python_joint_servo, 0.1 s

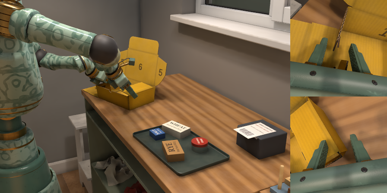R joints 77 38 -105 110 47 -72 120, 501 -125 84, 59 13 -80, -3 -98 -18, 47. L joints 29 19 -60 102 17 -105 112, 490 123 47, 71 22 -67, 33 -94 4, 45. Torso joints 383. Base. Camera -20 -1463 605, 37 86 -35, 91 -41 -3
right.servo_j([1.335, 0.658, -1.833, 1.928, 0.815, -1.259, 2.094])
right.gripper.move(0.047)
left.servo_j([0.514, 0.340, -1.043, 1.787, 0.302, -1.827, 1.958])
left.gripper.move(0.045)
torso.move(0.383)
base.move(0.000, 0.000, 0.000)

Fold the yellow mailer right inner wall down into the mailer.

right.servo_j([1.331, 0.648, -1.838, 1.912, 0.818, -1.259, 2.090])
left.servo_j([0.514, 0.341, -1.043, 1.786, 0.303, -1.826, 1.957])
